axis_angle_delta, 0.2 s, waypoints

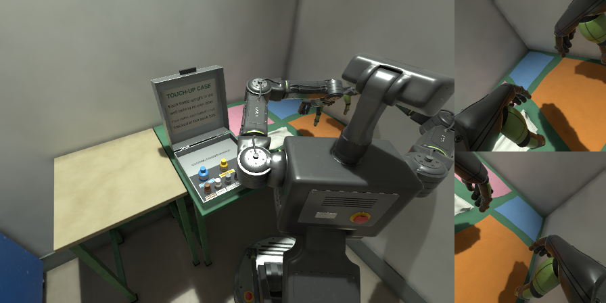R 612 -228 911, 5 -3 -100, 83 56 2, 80, tips 15 -1 124, 21 94 126, 4 95 125, -13 95 122, -28 96 106. L 513 -72 913, 1 0 -100, -97 -26 -1, 81, tips 15 1 124, 21 -94 125, 4 -94 125, -13 -95 122, -27 -92 108. Base. Camera -380 262 1497, 73 5 -68, 7 -100 -1

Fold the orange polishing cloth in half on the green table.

right position: 1.7 -1.4 -6.0; rotation: -0.13 0.98 0.11 0.1; gripper: 8.0; thumb: 0.0 0.1 0.0; index: 0.0 0.0 0.0; middle: 0.0 -0.1 0.0; ring: 0.0 0.0 0.0; little: 0.0 0.0 0.0
left position: 1.9 -1.2 -6.1; rotation: 0.75 0.64 -0.18 0.1; gripper: 8.1; thumb: 0.0 0.0 0.0; index: 0.0 0.0 0.0; middle: 0.0 0.0 0.0; ring: 0.0 0.0 0.0; little: -0.1 -0.3 -0.2
base: 0.0 0.0 0.0
